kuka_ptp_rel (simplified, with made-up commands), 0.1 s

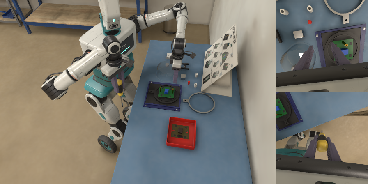R joints 136 59 -93 112 -52 114 -113, 320 -270 288, 0 1 -100, -11 -99 -1, 29. L joints 111 33 -105 104 -74 83 -91, 440 127 89, 1 -1 -100, 38 -92 1, 61. Torso joints 323. Base. Camera 829 -788 1057, -40 53 -75, 82 56 -5

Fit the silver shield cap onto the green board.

R: GRIP(0.0)
L: PTP_REL {A1 -0.79, A2 3.25, A3 -0.76, A4 0.75, A5 -1.48, A6 -0.27, A7 -2.35}
